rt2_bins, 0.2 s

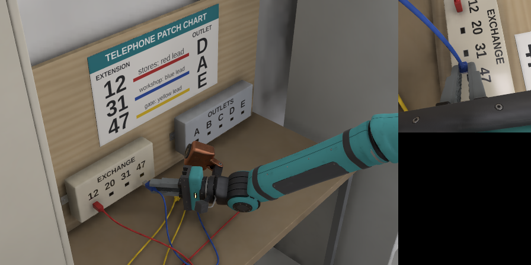R 693 439 86, 69 72 -6, 2 6 100, 12. Camera -180 904 955, 67 -46 -58, -57 -82 0

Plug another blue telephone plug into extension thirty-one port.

0 132 133 127 132 127 128 255
